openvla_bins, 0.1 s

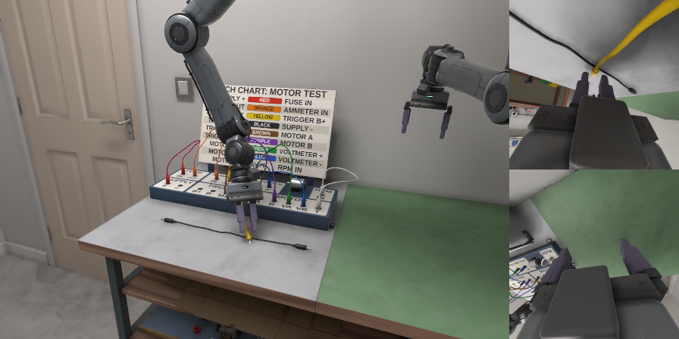R 508 -115 999, -2 93 36, 86 20 -47, 94. L -17 158 899, 12 97 -20, 97 -7 22, 22. Base. Camera 1353, 1 -94 -34

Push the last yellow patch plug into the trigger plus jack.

128 128 128 128 128 128 255 128 130 129 128 128 128 60 128 128 128
